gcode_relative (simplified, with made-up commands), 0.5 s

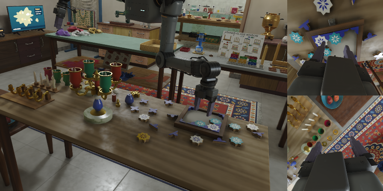R 404 -473 357, 31 -3 -95, -19 -98 -3, 94. L 117 594 103, 0 0 -100, 4 -100 0, 62. Base. Camera 953 1133 605, -59 -69 -42, -78 63 6

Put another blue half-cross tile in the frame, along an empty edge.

M100 (base) 0.1 0.1 4.8
